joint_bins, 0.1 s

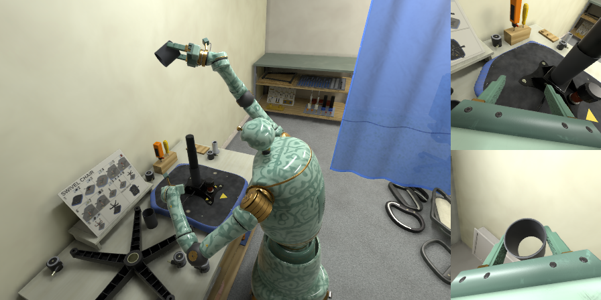R joints 155 6 -56 57 63 -68 99, 601 -13 1518, 90 33 27, 43 -66 -61, 70. L joints 62 37 -33 107 92 -75 7, 638 112 834, 45 -70 -55, -84 -54 0, 81. Torso joints 127. Base. Camera -35 898 1745, 34 -75 -57, -92 -38 -5

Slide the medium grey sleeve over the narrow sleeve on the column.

128 128 128 128 128 128 128 156 120 131 131 132 105 133 147 187 128 128 128 128
